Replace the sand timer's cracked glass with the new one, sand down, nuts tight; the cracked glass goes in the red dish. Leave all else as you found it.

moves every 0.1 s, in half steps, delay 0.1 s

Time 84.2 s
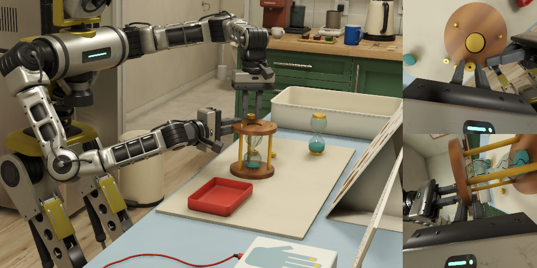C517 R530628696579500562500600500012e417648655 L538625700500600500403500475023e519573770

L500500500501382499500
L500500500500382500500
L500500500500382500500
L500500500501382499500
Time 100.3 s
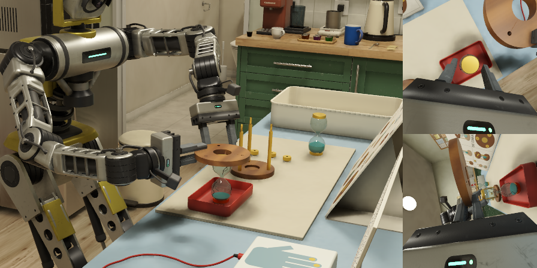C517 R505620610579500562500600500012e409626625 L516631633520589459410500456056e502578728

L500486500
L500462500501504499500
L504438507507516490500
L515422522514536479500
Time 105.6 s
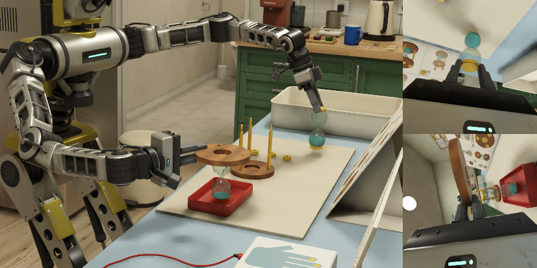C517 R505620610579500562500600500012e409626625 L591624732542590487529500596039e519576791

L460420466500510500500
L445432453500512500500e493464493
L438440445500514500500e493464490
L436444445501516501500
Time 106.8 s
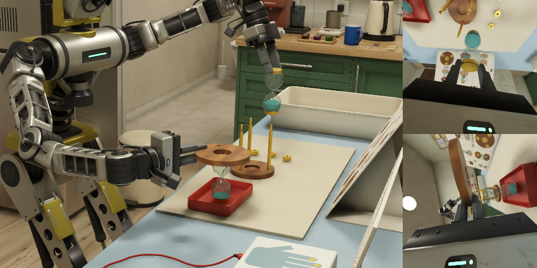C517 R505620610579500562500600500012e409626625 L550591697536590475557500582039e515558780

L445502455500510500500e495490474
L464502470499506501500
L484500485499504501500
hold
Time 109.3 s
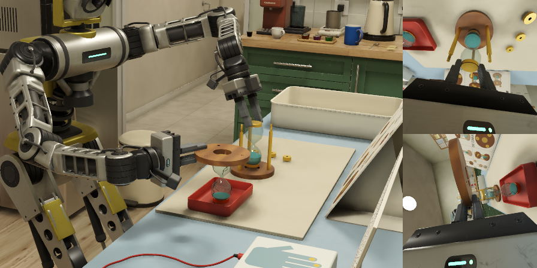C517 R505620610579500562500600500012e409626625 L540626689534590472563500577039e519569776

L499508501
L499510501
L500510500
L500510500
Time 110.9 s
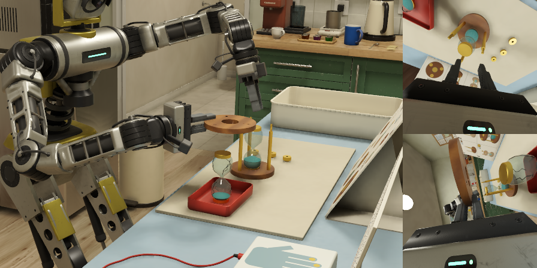C517 R511610643579500562500600500012e404636631 L543617696524595481515516598040e518567777

R519500600 L538504574499404534500e498498521
R520504601 L537508569500402530500
R522508600 L534512564502400526500
R526512599e526516534 L529524555505400520500
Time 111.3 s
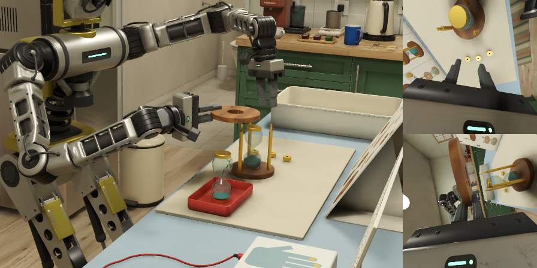C517 R515610665579500562500600500012e406640635 L551619712510599492442512580040e518567782

R529516596e531516539 L522536545505400514500
R533520595 L517548533504398510500
R536524589 L513560523503398509500
R541528571 L508572512501398504500
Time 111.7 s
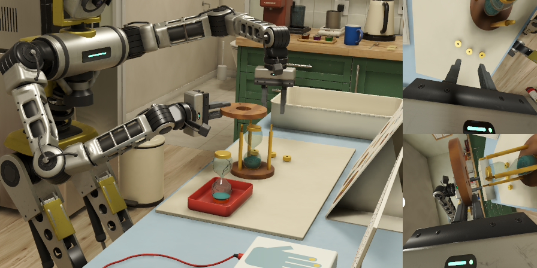C517 R522614686579500562500600500012e412643643 L556627721501600499401502517040e519570783

R542532551 L503580506501398501500
R530530529 L500580503501400499500e505520493
R514522512 L500576500501410499500
R504512502 L499560499499440499500
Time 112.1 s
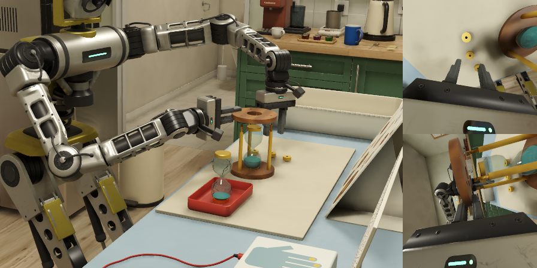C517 R530621696579500562500600500012e419645650 L557645722500600501417500445040e520575782

R500504500 L500542500499472499500
L501520501500490500500
hold
R500500500
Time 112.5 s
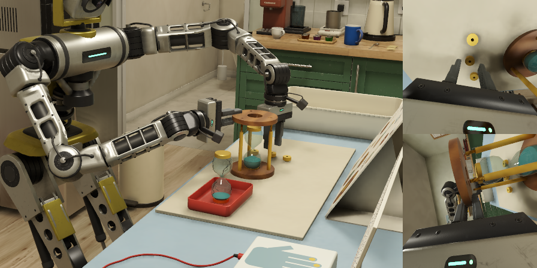C517 R530622696579500562500600500012e419645651 L557653722500600500430500428040e520579781

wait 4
R499500499
R499504499
R500508497
R501510499
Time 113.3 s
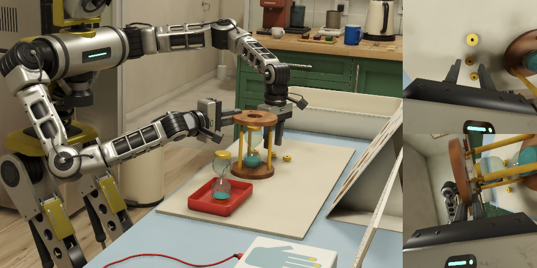C517 R530622696579500562500600500012e419645651 L557652722500600500430500429040e520579781

R500512500
R499512501
R500510500
R500510500
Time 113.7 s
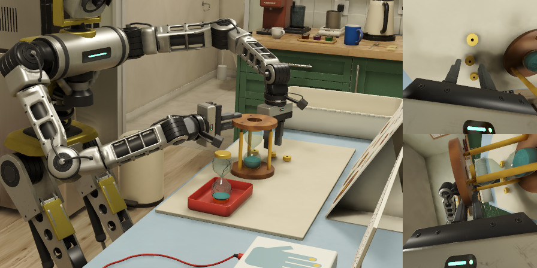C517 R530625696579500562500600500012e418646652 L557652722500600500430500429040e520579781

R500510500
R500512500
R500512500
R500508500
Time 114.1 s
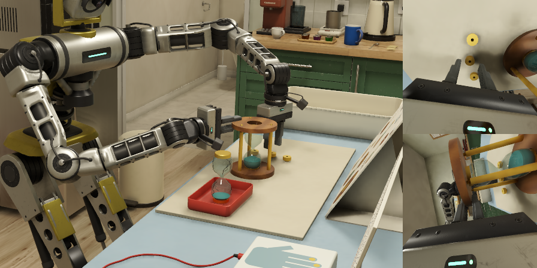C517 R530627696579500562500600500012e418647653 L557652722500600500430500429040e520579781

hold
R500500500
hold
hold
L499516499
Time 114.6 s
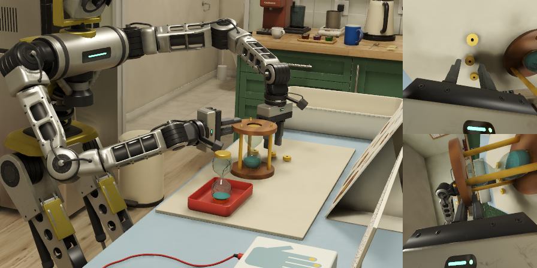C517 R530628696579500562500600500012e417647653 L557652722500600500430500429040e520579781

L499532499500500500494
L500536500
L500528500
L499516501
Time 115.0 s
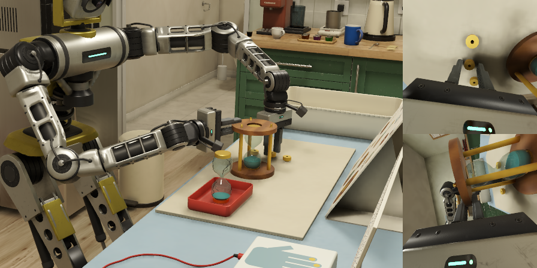C517 R530628696579500562500600500012e417647653 L557658722500600500430500429034e521581780

hold
hold
L500500500500500500466
hold
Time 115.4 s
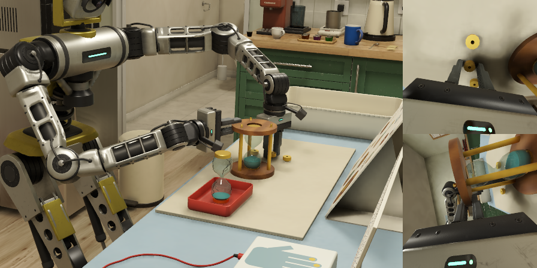C517 R530628696579500562500600500012e417647653 L557660722500600500430500429029e521582780

hold
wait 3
L501474499
L501446499500496500500
L500420500500470500500
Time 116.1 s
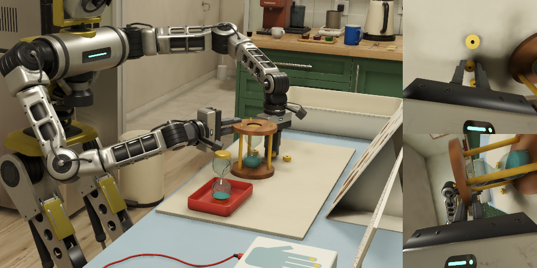C517 R530628696579500562500600500012e417647653 L557658722500600500430500429023e521582780

L499402501500440500500
L500394500500414500500e490448507
L499396499500398500500e487444501
L493402493500392500500
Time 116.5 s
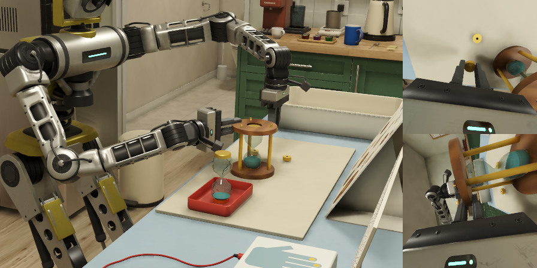C517 R530628696579500562500600500012e417647653 L557638722500600500464500407023e519572783

L486412485501392501500
L476434471501390501500
L462456456500390500500
L447480440500390500500e489468464
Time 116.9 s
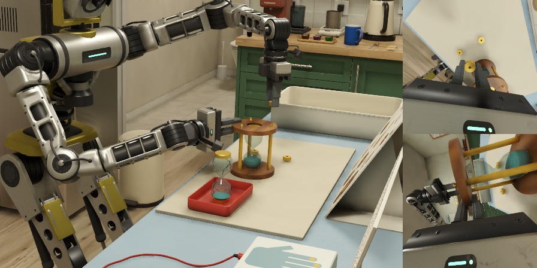C517 R530628696579500562500600500012e417647653 L554619718500600500544500410023e517562780

L440498430500394500500e488470451
L444510434500408500500
L454518447499426501500
L471524469499454501500
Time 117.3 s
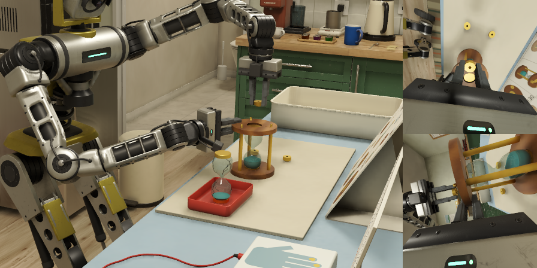C517 R530628696579500562500600500012e417647653 L542617705501600500594499466023e514556771

L486528485500480500500
L496518496500494500500
hold
hold
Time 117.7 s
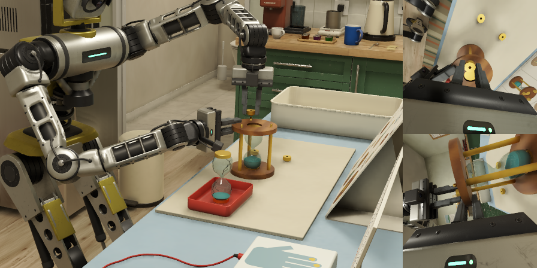C517 R530628696579500562500600500012e417647653 L538622700500600500599500488023e514557768

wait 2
L501502501
L503502500
L503504500
L500508500
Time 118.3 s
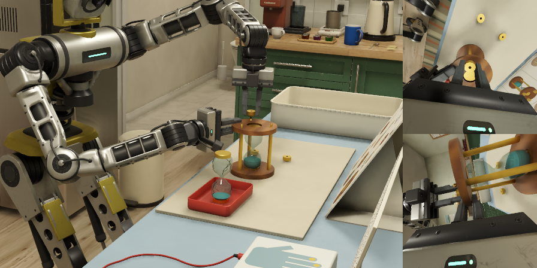C517 R530628696579500562500600500012e417647653 L538623700500600500599500488023e514557768

L500510500
L500510500
L500510500
L500508500
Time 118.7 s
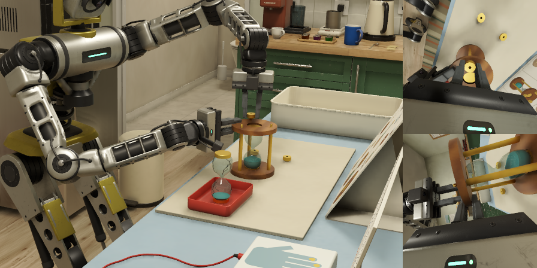C517 R530628696579500562500600500012e417647653 L538625700500600500599500488023e514558768

hold
hold
L500504500500548500500
L500504500500596500500
L500504500500614500500
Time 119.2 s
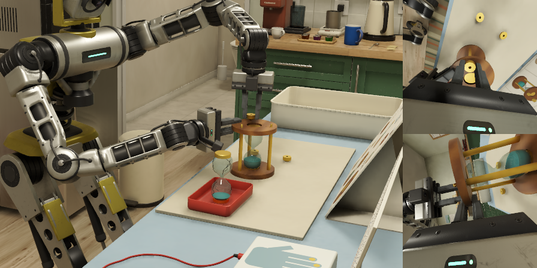C517 R530628696579500562500600500012e417647653 L538625700500600500597500474023e515559768

L500504500500616500500
L500504500500616500500
L500504500500616500500e504510502
L501504499500616500500
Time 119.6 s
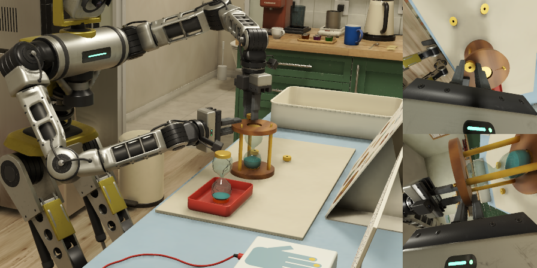C517 R530628696579500562500600500012e417647653 L538625700500600500543500410023e516563769

L501502499500616500500
L501502499499616501500
L501502499499616501500
L501502499500616500500
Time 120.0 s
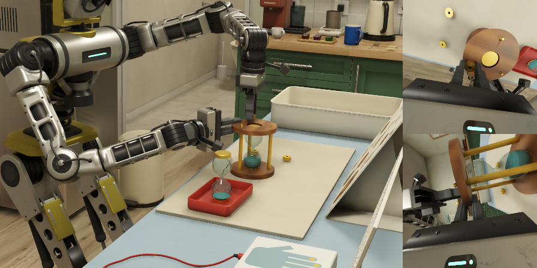C517 R530628696579500562500600500012e417647653 L538625700500600500459500409023e517565769

L501502499500616500500e501508501
L501502499499616501500
L500502497500616500500
L500502497500616500500
